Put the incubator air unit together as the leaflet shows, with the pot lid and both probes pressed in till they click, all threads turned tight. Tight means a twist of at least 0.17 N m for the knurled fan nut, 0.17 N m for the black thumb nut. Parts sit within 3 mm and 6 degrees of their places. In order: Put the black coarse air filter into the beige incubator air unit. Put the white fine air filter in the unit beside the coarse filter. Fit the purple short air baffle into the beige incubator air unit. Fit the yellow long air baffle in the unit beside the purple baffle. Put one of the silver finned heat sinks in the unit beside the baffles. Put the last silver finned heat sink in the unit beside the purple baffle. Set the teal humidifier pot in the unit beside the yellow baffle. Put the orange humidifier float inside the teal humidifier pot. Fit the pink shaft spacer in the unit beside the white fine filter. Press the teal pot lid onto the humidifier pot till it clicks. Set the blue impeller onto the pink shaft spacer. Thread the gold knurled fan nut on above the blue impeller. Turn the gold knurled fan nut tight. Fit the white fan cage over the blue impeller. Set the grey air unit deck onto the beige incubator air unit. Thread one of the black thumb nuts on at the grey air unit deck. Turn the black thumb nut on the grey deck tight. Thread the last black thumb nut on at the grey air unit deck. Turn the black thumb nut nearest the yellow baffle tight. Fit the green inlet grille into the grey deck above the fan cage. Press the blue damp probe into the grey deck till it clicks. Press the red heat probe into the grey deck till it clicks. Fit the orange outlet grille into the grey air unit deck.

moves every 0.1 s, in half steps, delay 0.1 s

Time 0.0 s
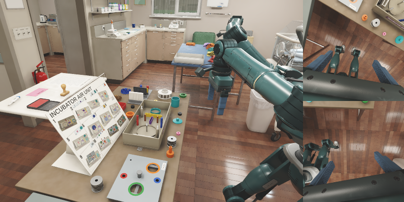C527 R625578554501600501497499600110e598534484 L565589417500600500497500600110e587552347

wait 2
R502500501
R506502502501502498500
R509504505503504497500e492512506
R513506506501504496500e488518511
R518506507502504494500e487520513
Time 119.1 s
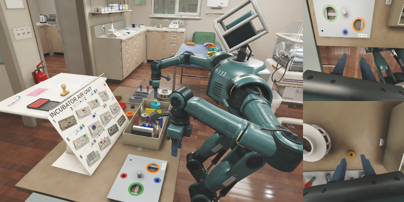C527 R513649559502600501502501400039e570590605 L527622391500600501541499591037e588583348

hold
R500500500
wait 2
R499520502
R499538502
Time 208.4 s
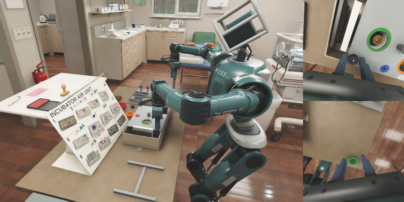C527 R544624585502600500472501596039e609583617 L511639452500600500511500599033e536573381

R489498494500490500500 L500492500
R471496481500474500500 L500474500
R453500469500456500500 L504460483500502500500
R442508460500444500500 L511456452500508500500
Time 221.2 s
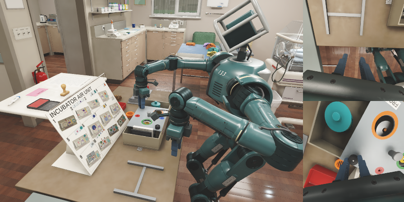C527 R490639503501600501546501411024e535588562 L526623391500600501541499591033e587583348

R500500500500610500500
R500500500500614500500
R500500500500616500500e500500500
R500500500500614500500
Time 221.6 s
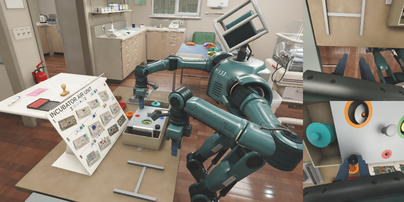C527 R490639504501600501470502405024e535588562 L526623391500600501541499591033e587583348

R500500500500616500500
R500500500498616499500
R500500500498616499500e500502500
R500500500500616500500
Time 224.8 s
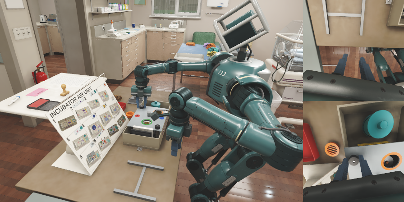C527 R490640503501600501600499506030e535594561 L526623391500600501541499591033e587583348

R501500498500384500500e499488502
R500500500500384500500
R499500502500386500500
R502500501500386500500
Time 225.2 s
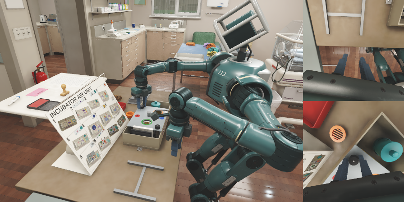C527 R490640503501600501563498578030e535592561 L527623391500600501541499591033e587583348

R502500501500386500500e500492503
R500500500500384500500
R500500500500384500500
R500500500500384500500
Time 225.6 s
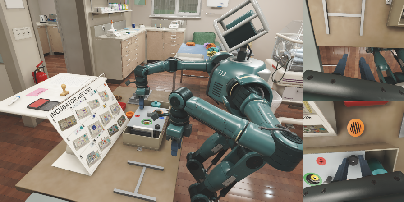C527 R490640504501600501485499599030e535591561 L526623391500600501541499591033e587583348

R500500500500386500500e498494499
R500500500500386500500
R500500500500386500500
R500500500500384500500e498492499
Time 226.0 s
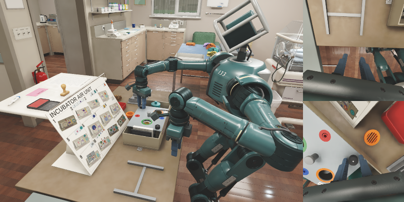C527 R490640504501600501417500556030e535590562 L527623391500600501541499591033e587583348

R498500499500384500500
R498500499500384500500
R500500500500384500500
R499500502500386500500e502494504
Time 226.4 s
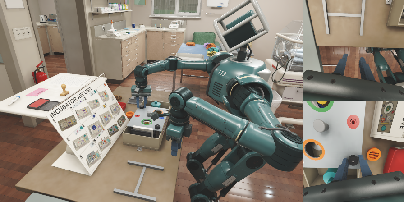C527 R490640504501600501403502476030e535589561 L526623391500600501541499591033e587583348

R499500502500384500500
R500500500500384500500
R500500497500384500500
R500500497499386502500e498496499
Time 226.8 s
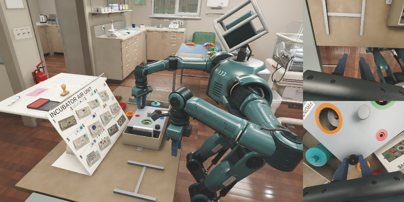C527 R490640504501600501452502412030e535589561 L527623391500600501541499591033e587583348

R500500500499384502500
R500500500500386500500
R500500500500394500500e498492499
R500500500500430500500
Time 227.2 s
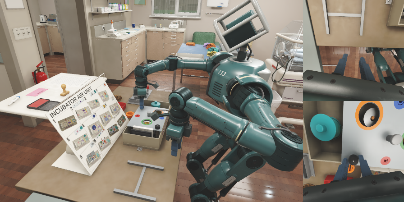C527 R490640503501600501532501405030e535588562 L526623391500600501541499591033e587583348

hold
R500500500
hold
R500500500500500500470
hold
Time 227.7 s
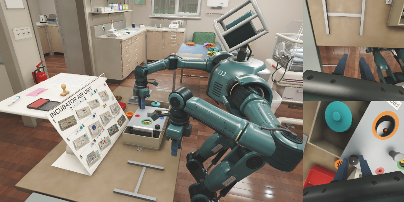C527 R490640504501600501551500414030e535587562 L526623391500600501541499591033e587583348

R500500500
hold
hold
hold
hold
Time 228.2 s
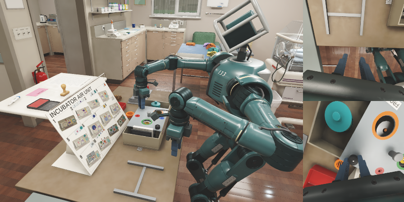C527 R490640503501600501551500414024e535587562 L527623391500600501541499591033e587583348

hold
R500500500500508500500
R500500500500546500500
R500500500500588500500
R500500500500612500500
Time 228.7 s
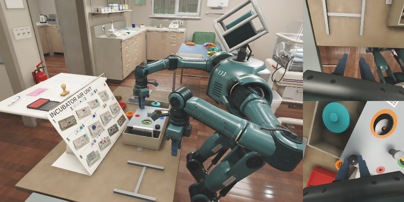C527 R490640503501600501531501405024e535588562 L526623391500600501541499591033e587583348

R500500500500616500500e500500500
R500500500500614500500
R500500500500616500500
R500500500500614500500
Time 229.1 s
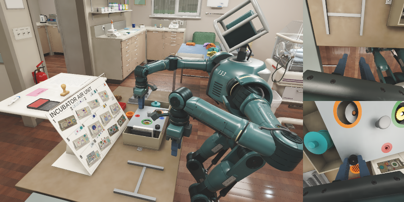C527 R490640504501600501451501413024e535589562 L526623391500600501541499591033e587583348

R500500500500616500500e500500500
R500500500500616500500
R500500500500616500500
R500500500500616500500
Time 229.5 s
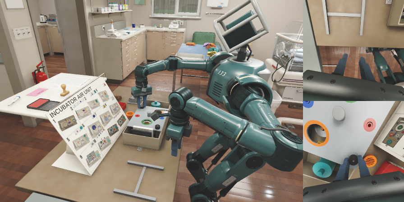C527 R490640504501600501403501477024e535589562 L527623391500600501541499591033e587583348

R498500499500614500500e498500496
R498500499500614500500
R498500499500614500500
R498500499500616500500
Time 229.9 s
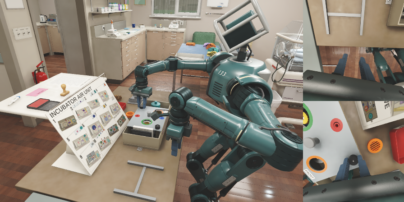C527 R490640504501600502417500556024e535590562 L527623391500600501541499591033e587583348

R498500499500618500500e502502501
R498500499500616500500
R497500500500616500500
R497500500500616500500
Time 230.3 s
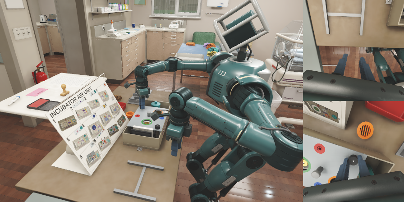C527 R490640504502600501486499599024e535591561 L527623391500600501541499591033e587583348

R497500500500616500500e502504501
R497500500500616500500
R497500500500616500500
R497500500500614500500e502504501
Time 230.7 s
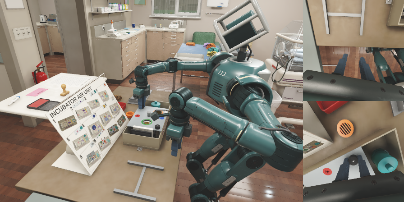C527 R490640503502600501564498577024e535593561 L527623391500600501541499591033e587583348

R497500500500614500500
R499500502500616500500
R499500502500608500500e502504501
R499500502500570500500
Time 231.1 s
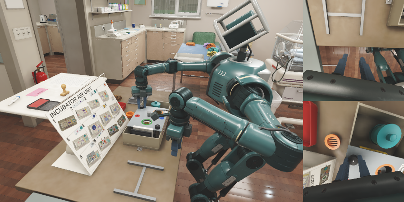C527 R490640503501600501600499506024e535594561 L526623391500600501541499591033e587583348

hold
hold
R499500502500500500500
R499500502500500500510
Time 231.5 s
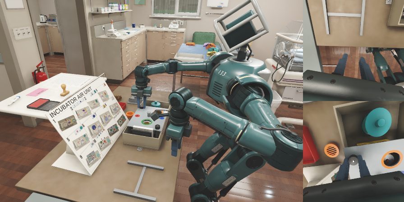C527 R490640503501600501599499485024e535594561 L527623391500600501541499591033e587583348

R499500502500500500506
hold
hold
R500500500500492500500
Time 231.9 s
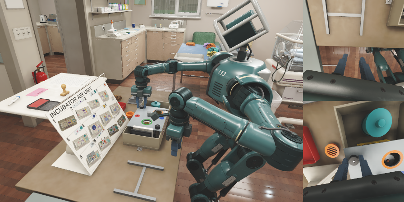C527 R490640503501600501599499485030e535594561 L526623391500600501541499591033e587583348

R500500500500452500500
R500500500500410500500
R501500498500386500500
R501500498500382500500e500490503
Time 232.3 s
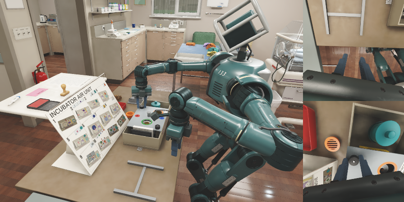C527 R490640503501600501593498537030e535593561 L526623391500600501541499591033e587583348

R500500500500380500500
R502500501500382500500
R502500501500382500500
R500500500500382500500e502494504
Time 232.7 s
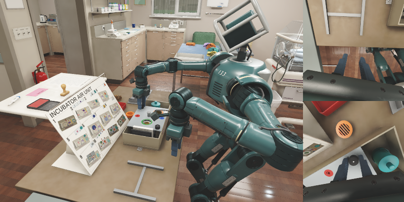C527 R490640504501600501532498595030e535592561 L527623391500600501541499591033e587583348

R500500500500382500500
R500500500500382500500
R500500500500382500500e500488503
R499500502500380500500
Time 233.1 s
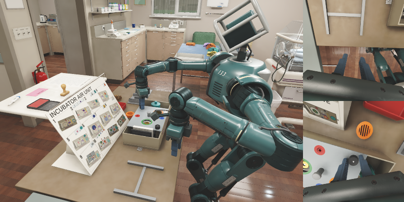C527 R490640504501600501450500587030e535590562 L526623391500600501541499591033e587583348

R499500502500380500500
R500500500500382500500
R500500500500382500500
R500500500500382500500
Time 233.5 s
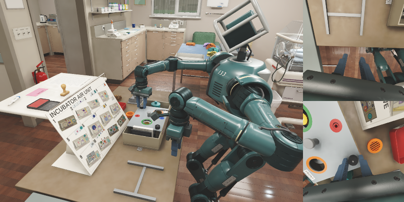C527 R490640504501600501402501519030e535590562 L526623391500600501541499591033e587583348

R498500499500380500500e500492500
R498500499500380500500
R498500499500382500500
R500500500500382500500
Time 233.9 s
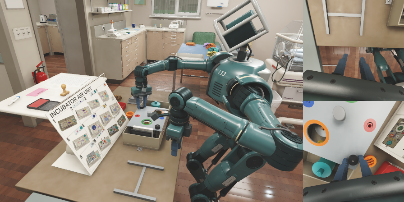C527 R490640504502600501422502438030e535589561 L526623391500600501541499591033e587583348

R500500500500382500500e502490504
R500500500499388502500
R500500500499428502500
R500500500
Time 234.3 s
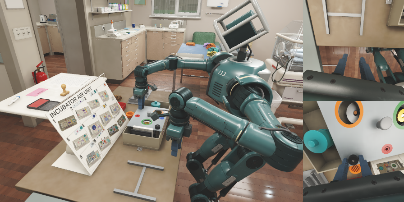C527 R490640504501600501483501401030e535588562 L527623391500600501541499591033e587583348

hold
hold
R501500498500500500470
hold
R500500500
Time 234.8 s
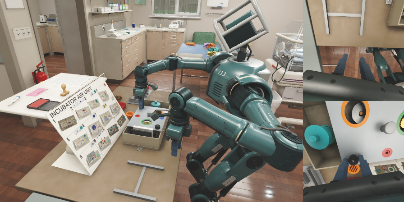C527 R490640504501600501485501401025e535588562 L526623391500600501541499591033e587583348

hold
R500500500500508500500
R500500500500546500500
R500500500500588500500
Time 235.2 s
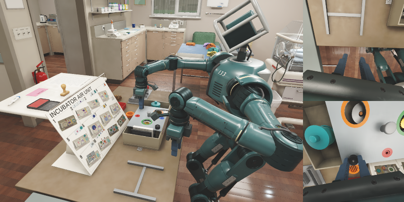C527 R490640504501600501479501402024e535588562 L526623391500600501541499591033e587583348

R500500500500608500500
R500500500500612500500e500500500
R500500500500614500500
R500500500500614500500
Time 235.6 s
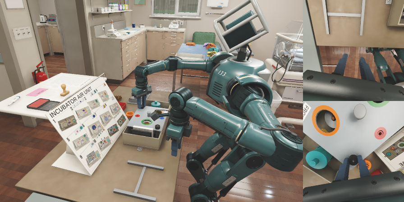C527 R490640504501600501417501444024e535589562 L527623391500600501541499591033e587583348

R500500500500614500500
R498500499498614499500e498502496
R498500499498614499500
R498500499500614500500
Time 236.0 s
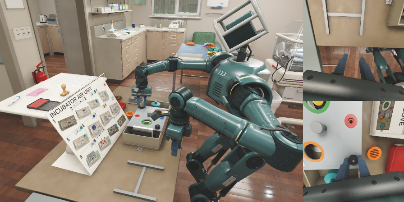C527 R490640504501600501403501522024e535590562 L527623391500600501541499591033e587583348

R498500499500616500500e502504501
R498500499500614500500
R498500499500614500500
R498500499500614500500e502502501
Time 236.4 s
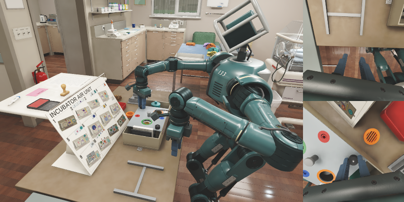C527 R490640504501600502450499587024e535591561 L527623391500600501541499591033e587583348

R497500500500614500500
R497500500500612500500
R497500500500600500500
R497500500500586500500e500498500
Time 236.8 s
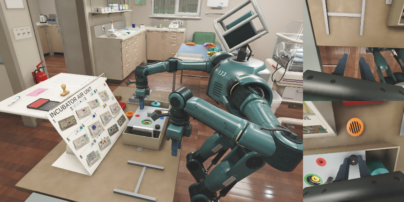C527 R490640503502600501528498596024e535592561 L527623391500600501541499591033e587583348

R497500500500570500500
R499500502500562500500
R500500500500560500500
R500500500500556500500
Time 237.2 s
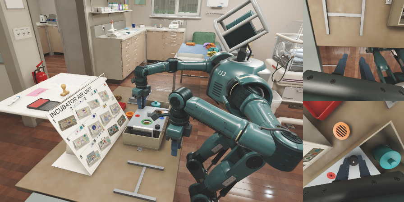C527 R490640504502600501570498572024e535592561 L526623391500600501541499591033e587583348

R500500500500536500500
hold
hold
hold
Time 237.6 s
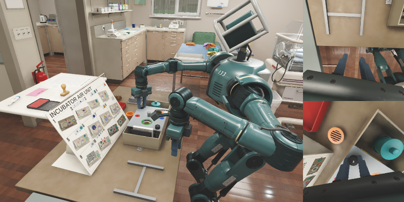C527 R490640504502600501583498556023e535593561 L526623391500600501541499591033e587583348

R500500500500502500520
hold
hold
hold
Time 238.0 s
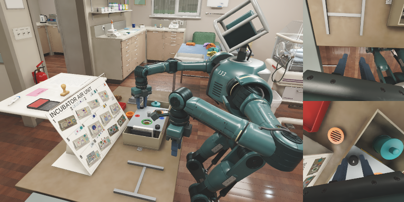C527 R490640504502600501583498556043e535593561 L526623391500600501541499591033e587583348

R500492500
R500474500
R510458510500498500500
R529448531500492500500
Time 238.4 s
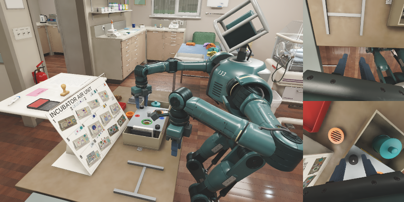C527 R490637504502600501583498556043e535591562 L526623391500600501541499591033e587583348

R549456556500486500500
R567474576500480500500e540494590
R578492585500476500500e554500601
R581504588500476500500e560502597
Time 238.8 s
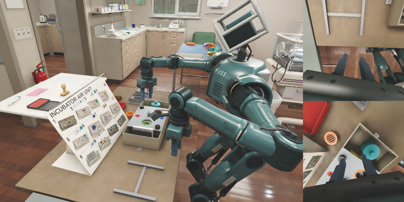C527 R501629516501600501576499565043e543589579 L526623391500600501541499591033e587583348

R581510588501476498500
R579514589501476498500
R579516586500476497500
R579520586500476497500
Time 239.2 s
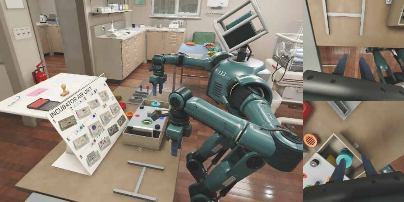C527 R518631534501600501564499577043e559591598 L526623391500600501541499591033e587583348

R579522586501476498500
R578522585501478498500
R578524585501478498500
R576526584500476500500
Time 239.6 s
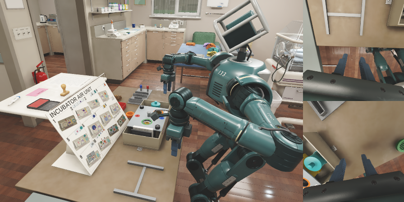C527 R535635552501600501550499586043e582591611 L526623391500600501541499591033e587583348

R575526585500476500500
R575526585501476498500
R575530582501478498500
R576536581500478500500
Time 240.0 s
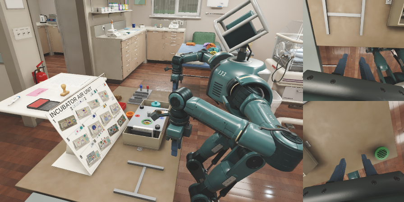C527 R551641569501600500535499594043e611585617 L527623391500600501541499591033e587583348

R568536572498480499500
R554532557500484500500
R533524538500490500500e553484487
R516514518
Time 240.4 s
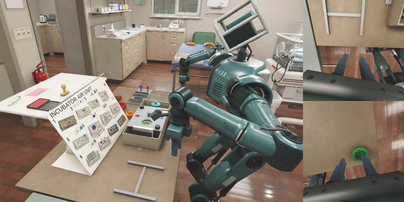C527 R564648582501600499523500597043e630578613 L527623391500600501541499591033e587583348

hold
R500500500
hold
R500504500500500500527
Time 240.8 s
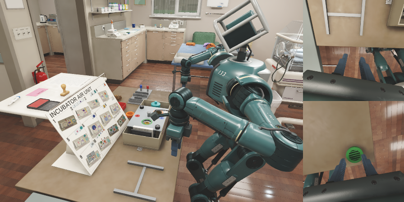C527 R565649584502600499522500598043e631578613 L526623391500600501541499591033e587583348

R500512503
R500520503501500498500
R500522503
R500524503
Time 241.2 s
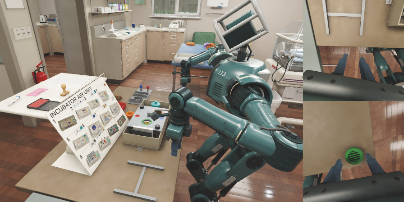C527 R565652584502600500521500598070e630578614 L526623391500600501541499591033e587583348

R500530503
R502528501
hold
hold
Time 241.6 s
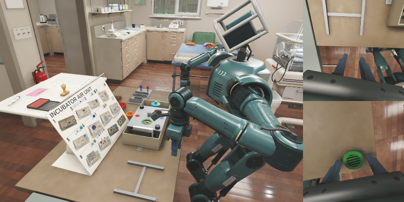C527 R565657584502600500522500598070e628578614 L526623391500600501541499591033e587583348

hold
R498500499500500500460
R498500499500500500460
R500500500500500500460
R502500501500500500460
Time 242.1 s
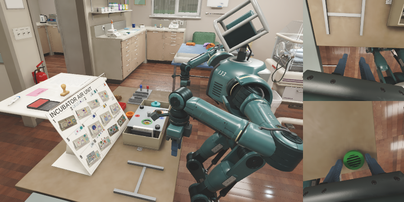C527 R565657584502600500522500598055e628578614 L526623391500600501541499591033e587583348

R500500500500500500490
R500500500500500500490
R494482492500500500490
R481450479
